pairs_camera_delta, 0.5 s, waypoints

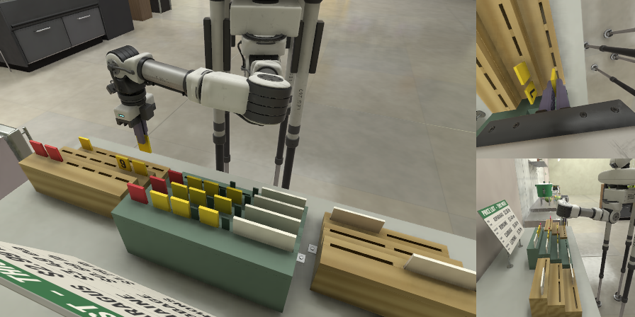R -277 -59 813, -2 77 64, 35 -59 73, 5. Base. Camera 623, 1 -77 -64

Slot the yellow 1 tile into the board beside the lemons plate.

position x=+181 y=+34 z=-63 rotation rx=+0.2 ry=+0.1 rz=-0.1 grip=-5 | base forward=+0 left=+0 turn_left=+0.0
